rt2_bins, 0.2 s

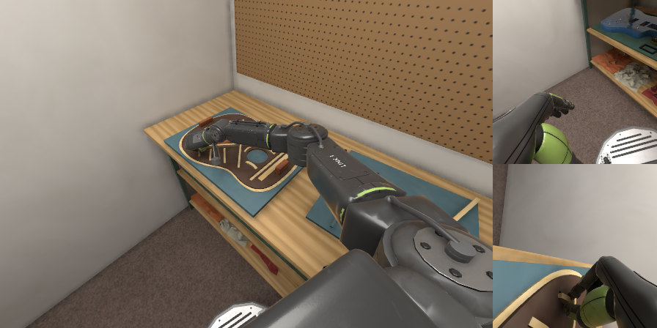R 716 -142 906, 53 -16 -83, 41 91 9, 0, tips 15 34 125, 17 52 126, 6 44 65, -10 42 57, -22 41 52. L 146 221 773, -8 -38 -92, -98 -13 14, 96, tips 15 12 123, 21 -106 124, 4 -106 125, -13 -107 122, -28 -104 102. Base. Head -29 46. Camera 91 -39 1433, 61 -33 -72, -48 -88 0

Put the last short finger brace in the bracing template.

0 129 128 128 130 116 116 254 129 128 128 128 129 128 128 128 128 128 128 128 128 128 128 128 128 128 128 128 128 0 128 128 128 128 128 128 128 128 128 128 128 128 128 128 128 128 128 128 128 128
